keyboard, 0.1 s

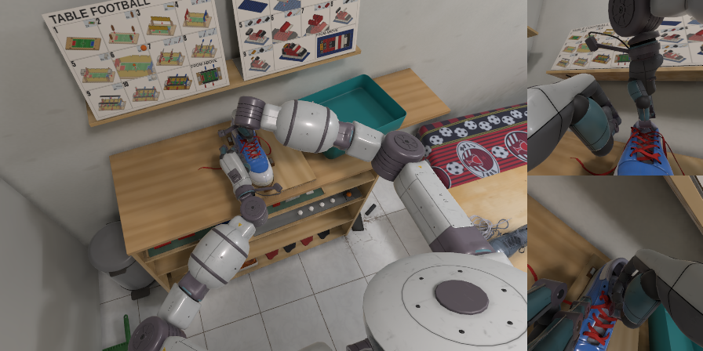R -56 932 775, 18 98 1, -32 5 95, 0, tips 24 49 134, 29 65 136, 9 56 79. L -97 914 701, -5 41 91, 64 71 -28, 0, tips 29 -54 100, 26 -60 154, 8 -54 93. Base. Camera 1826, 0 84 54, 100 0 0

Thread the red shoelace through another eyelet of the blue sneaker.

-
